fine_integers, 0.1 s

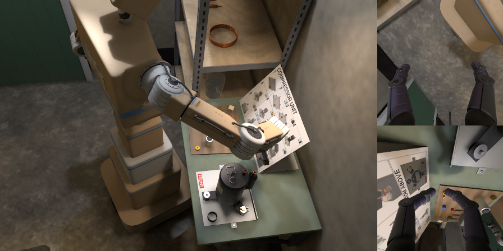R 378 -404 893, 5 25 -97, -95 32 3, 18, tips 0 -17 146, 0 17 147. L 40 355 642, 7 6 -100, -69 -72 -9, 126, tips 0 74 146, 0 -73 147. Base. Camera -252 -864 2181, 29 46 -84, 88 -48 4
37809,-40440,89298,-17173,23921,2611,1754,0,-1731,14593,0,1683,14667,3973,35527,64237,-28405,11341,-596,12610,0,7415,14589,0,-7334,14701,0,0,0

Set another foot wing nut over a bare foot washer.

37930,-36009,87130,-16406,24600,2190,1723,0,-1718,14574,0,1647,14677,3992,35491,64239,-28414,11344,-605,12610,0,7498,14559,0,-7351,14706,8,-12,-4
